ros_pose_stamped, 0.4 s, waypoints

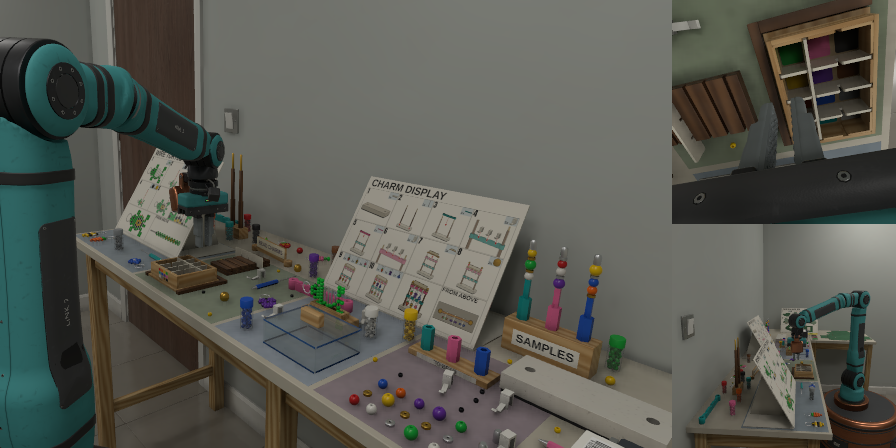R 519 286 894, 0 0 -100, -100 9 0, 14. Base. Camera -167 -714 1233, 74 63 -23, 65 -76 5
pose: {position: {x: 0.5188, y: 0.2858, z: 0.8944}, orientation: {x: -0.675, y: 0.738, z: 0.001, w: 0.002}}
gripper: {position: 0.0141}
base: {forward: 0.0000, left: 0.0000, turn_left: 0.000}

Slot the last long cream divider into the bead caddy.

pose: {position: {x: 0.6631, y: 0.2748, z: 0.8662}, orientation: {x: -0.675, y: 0.738, z: 0.000, w: 0.000}}
